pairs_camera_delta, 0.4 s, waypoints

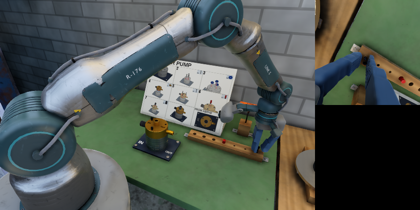R 380 164 787, 2 85 52, -98 -10 20, 16. Base. Camera 601, -2 -85 -52

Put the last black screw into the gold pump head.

position x=+0 y=+1 z=+0 grip=-7 | base forward=+0 left=+0 turn_left=+0.0
